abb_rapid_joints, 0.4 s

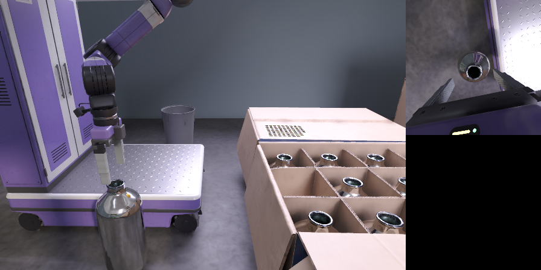R joints -8 -54 78 102 52 -88 -65, 132 -399 382, 0 0 -100, 0 100 0, 110. Torso joints 93. Camera 423 -1054 739, -4 93 -36, 100 3 -1
MoveAbsJ [-8.5,-53.6,78.2,102.0,52.2,-88.0,-64.9], vmax, fine, tool0;
g_MoveTo 109.6;
Set_torso [92.7];

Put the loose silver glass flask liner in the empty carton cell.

MoveAbsJ [-9.0,-51.0,75.6,96.3,49.5,-83.0,-66.9], vmax, fine, tool0;
